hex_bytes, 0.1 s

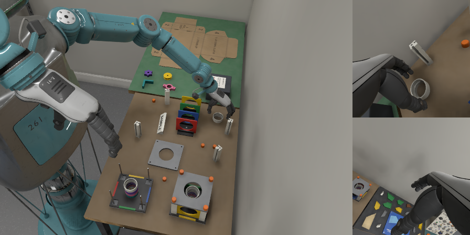R -147 405 298, 0 100 0, 92 0 -38, 96, tips 15 -12 123, 21 106 124, 4 106 125. L 223 954 838, 0 100 0, -95 0 30, 69, tips 15 -4 125, 21 -89 126, 4 -88 126. Base. Camera 997, 2 76 65, 100 -3 0

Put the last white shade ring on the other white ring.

8008008008008008000008008008008008008008008008008007FC8448008008005B280080080080080080080080D800800800800
